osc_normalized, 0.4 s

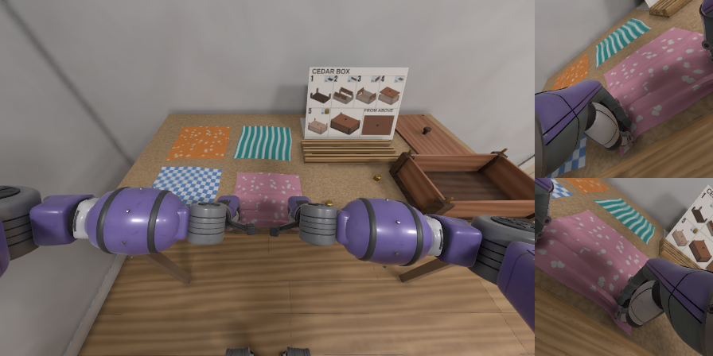R 425 -80 15, 0 0 -100, 100 1 0, 6, tips 15 37 124, 21 57 126, 4 57 125, -13 58 121. L 427 101 15, 1 0 -100, -100 -1 -1, 9, tips 15 -34 125, 21 -58 125, 4 -57 125, -12 -58 122. Base. Head 0 49. Camera 159 0 524, 66 0 -75, 0 -100 0

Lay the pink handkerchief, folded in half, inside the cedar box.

[0.018, -0.005, 0.113, 0.000, 0.000, 0.000, -0.04, 0.000, -0.149, -0.008, 0.000, 0.156, -0.003, 0.000, 0.101, -0.004, 0.006, 0.106, 0.000, 0.021, -0.003, 0.121, 0.000, 0.000, 0.000, 0.03, 0.001, 0.128, -0.011, 0.000, -0.130, -0.001, 0.000, -0.103, 0.000, 0.000, -0.113, -0.001, 0.000, 0.000, 0.000, 0.000, 0.000]
